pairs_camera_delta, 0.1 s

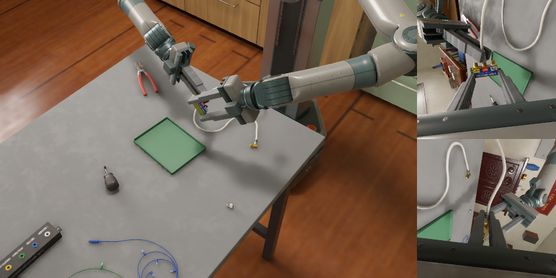R -11 -122 1278, 56 74 -36, 23 -56 -80, 10. L -26 -85 1242, -75 12 65, 51 72 47, 54. Camera 1020, 0 -66 -76

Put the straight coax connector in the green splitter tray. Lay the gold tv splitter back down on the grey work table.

R: position x=+0 y=-1 z=-1 rotation rx=+5.7 ry=-9.6 rz=+7.7 grip=-10 | L: position x=-2 y=-1 z=-1 rotation rx=-5.5 ry=+9.0 rz=-8.5 grip=-10
